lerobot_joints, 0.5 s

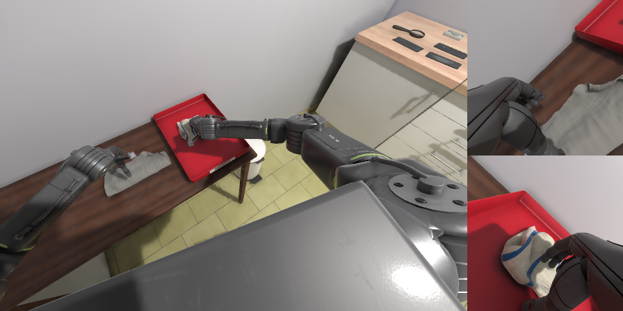R joints 54 22 -83 77 13 -46 67, 612 -34 27, 20 5 -98, 95 23 21, 56, tips 13 5 105, 18 73 106, 3 74 105, -12 74 103, -25 74 92. L joints 33 51 -52 111 22 -74 66, 516 244 85, 1 0 -100, -97 -23 -1, 81, tips 12 10 104, 18 -88 105, 3 -88 106, -10 -89 102, -23 -87 86. Torso joints 777. Base. Camera 117 -22 630, 47 -17 -86, -34 -94 0
{"right_j1.pos": 53.8, "right_j2.pos": 21.9, "right_j3.pos": -82.9, "right_j4.pos": 76.9, "right_j5.pos": 12.8, "right_j6.pos": -46.2, "right_j7.pos": 67.0, "right_grip.pos": 69, "right_thumb_x.pos": 12.6, "right_thumb_y.pos": 4.9, "right_thumb_z.pos": 104.5, "right_index_x.pos": 18.5, "right_index_y.pos": 72.8, "right_index_z.pos": 105.6, "right_middle_x.pos": 3.1, "right_middle_y.pos": 74.1, "right_middle_z.pos": 105.4, "right_ring_x.pos": -11.6, "right_ring_y.pos": 73.6, "right_ring_z.pos": 103.0, "right_little_x.pos": -24.9, "right_little_y.pos": 73.8, "right_little_z.pos": 92.2, "left_j1.pos": 33.0, "left_j2.pos": 50.8, "left_j3.pos": -51.8, "left_j4.pos": 111.1, "left_j5.pos": 22.1, "left_j6.pos": -74.0, "left_j7.pos": 65.6, "left_grip.pos": 100, "left_thumb_x.pos": 12.4, "left_thumb_y.pos": 9.6, "left_thumb_z.pos": 103.5, "left_index_x.pos": 18.1, "left_index_y.pos": -87.5, "left_index_z.pos": 104.5, "left_middle_x.pos": 3.2, "left_middle_y.pos": -88.1, "left_middle_z.pos": 105.5, "left_ring_x.pos": -10.4, "left_ring_y.pos": -88.8, "left_ring_z.pos": 102.2, "left_little_x.pos": -23.3, "left_little_y.pos": -86.8, "left_little_z.pos": 86.4, "t1.pos": 777.0, "forward.pos": 0.0, "left.pos": 0.0, "turn_left.pos": 0.0}

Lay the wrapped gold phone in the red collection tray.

{"right_j1.pos": 59.6, "right_j2.pos": 28.5, "right_j3.pos": -82.2, "right_j4.pos": 88.6, "right_j5.pos": 19.9, "right_j6.pos": -53.8, "right_j7.pos": 65.5, "right_grip.pos": 77, "right_thumb_x.pos": 12.4, "right_thumb_y.pos": 2.2, "right_thumb_z.pos": 104.2, "right_index_x.pos": 17.7, "right_index_y.pos": 76.3, "right_index_z.pos": 104.9, "right_middle_x.pos": 3.3, "right_middle_y.pos": 77.0, "right_middle_z.pos": 105.0, "right_ring_x.pos": -10.8, "right_ring_y.pos": 76.4, "right_ring_z.pos": 102.3, "right_little_x.pos": -23.0, "right_little_y.pos": 77.7, "right_little_z.pos": 90.5, "left_j1.pos": 30.4, "left_j2.pos": 48.9, "left_j3.pos": -53.3, "left_j4.pos": 106.7, "left_j5.pos": 18.3, "left_j6.pos": -69.6, "left_j7.pos": 66.7, "left_grip.pos": 100, "left_thumb_x.pos": 12.5, "left_thumb_y.pos": 8.9, "left_thumb_z.pos": 103.7, "left_index_x.pos": 18.0, "left_index_y.pos": -87.6, "left_index_z.pos": 104.5, "left_middle_x.pos": 3.3, "left_middle_y.pos": -87.9, "left_middle_z.pos": 105.4, "left_ring_x.pos": -10.3, "left_ring_y.pos": -88.7, "left_ring_z.pos": 102.2, "left_little_x.pos": -23.3, "left_little_y.pos": -87.0, "left_little_z.pos": 86.4, "t1.pos": 776.4, "forward.pos": 0.0, "left.pos": -0.1, "turn_left.pos": 0.0}
